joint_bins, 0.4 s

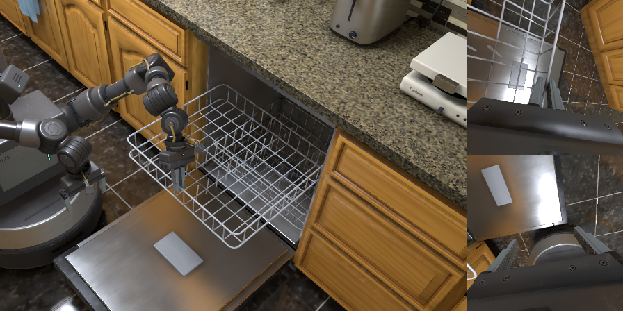R joints 155 -12 -133 86 -27 66 -158, 455 40 376, 0 0 -100, 0 -100 0, 110. L joints -43 147 67 78 -68 31 147, 637 262 419, 42 -30 -86, 0 -94 33, 10. Torso joints 24. Camera 1345 -337 1570, -44 52 -73, 71 70 8

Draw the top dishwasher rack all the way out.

128 127 128 127 128 128 128 255 134 128 125 120 126 135 122 116 128
